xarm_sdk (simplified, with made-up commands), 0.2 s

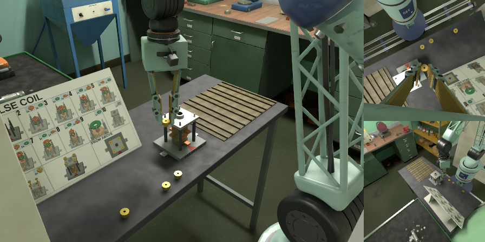R 522 -143 178, -4 7 -100, 71 70 2, 23. Base. Camera 57 509 693, 44 -71 -55, -85 -53 0
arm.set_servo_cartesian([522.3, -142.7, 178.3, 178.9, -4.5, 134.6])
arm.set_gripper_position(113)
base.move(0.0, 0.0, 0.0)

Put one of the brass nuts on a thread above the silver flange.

arm.set_servo_cartesian([512.1, -183.2, 179.3, 180.1, -3.8, 140.5])
arm.set_gripper_position(66)
base.move(-0.1, -0.1, 0.0)
